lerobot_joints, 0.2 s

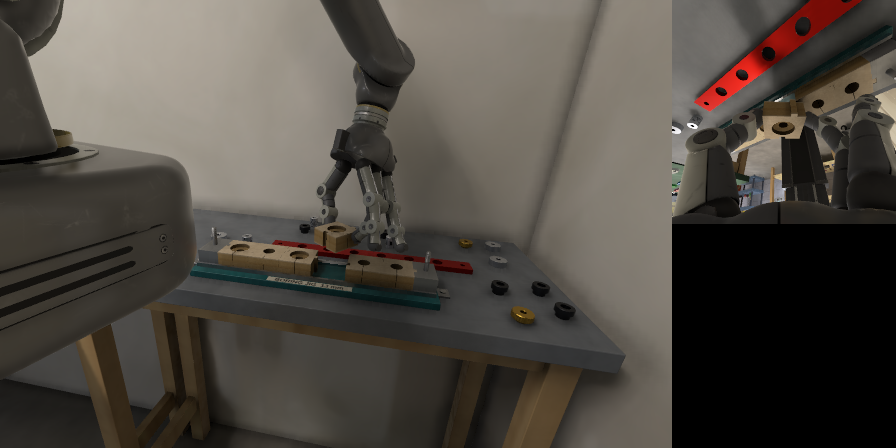R joints -22 39 -37 111 8 68 61, 477 -54 86, -30 5 -95, -34 -94 5, 49, tips 0 -38 175, 30 102 174, 0 35 178, -30 95 176. Torso joints 816. Base. Camera 15 -262 268, 85 41 -33, 45 -89 5
{"j1.pos": -22.4, "j2.pos": 38.9, "j3.pos": -37.3, "j4.pos": 111.5, "j5.pos": 7.6, "j6.pos": 67.8, "j7.pos": 61.3, "grip.pos": 32, "thumb_x.pos": 0.0, "thumb_y.pos": -37.5, "thumb_z.pos": 175.2, "index_x.pos": 30.3, "index_y.pos": 102.4, "index_z.pos": 173.7, "middle_x.pos": 0.0, "middle_y.pos": 35.0, "middle_z.pos": 177.5, "ring_x.pos": -30.3, "ring_y.pos": 94.7, "ring_z.pos": 176.2, "t1.pos": 816.1, "forward.pos": 0.0, "left.pos": 0.0, "turn_left.pos": 0.0}

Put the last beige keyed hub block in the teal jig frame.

{"j1.pos": -21.5, "j2.pos": 38.3, "j3.pos": -41.0, "j4.pos": 114.8, "j5.pos": 15.2, "j6.pos": 68.6, "j7.pos": 71.9, "grip.pos": 23, "thumb_x.pos": 0.0, "thumb_y.pos": -13.5, "thumb_z.pos": 168.2, "index_x.pos": 30.3, "index_y.pos": 107.7, "index_z.pos": 170.1, "middle_x.pos": 0.0, "middle_y.pos": -0.1, "middle_z.pos": 165.5, "ring_x.pos": -30.3, "ring_y.pos": 94.7, "ring_z.pos": 176.2, "t1.pos": 816.1, "forward.pos": -0.2, "left.pos": 0.0, "turn_left.pos": 0.0}
